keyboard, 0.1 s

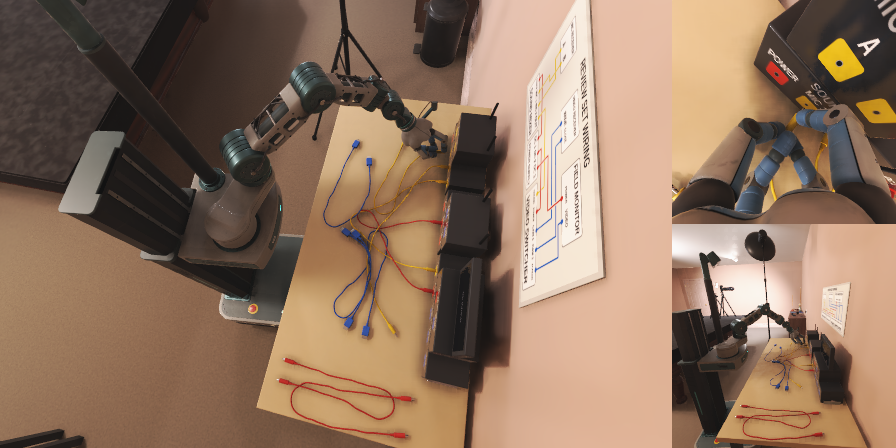R 242 1038 688, 60 79 -14, -23 0 -97, 2, tips 0 -11 158, 35 0 159, 0 10 157, 7 0 142. Base. Camera 1064, -9 92 38, 100 10 0

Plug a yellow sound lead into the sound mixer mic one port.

> x2
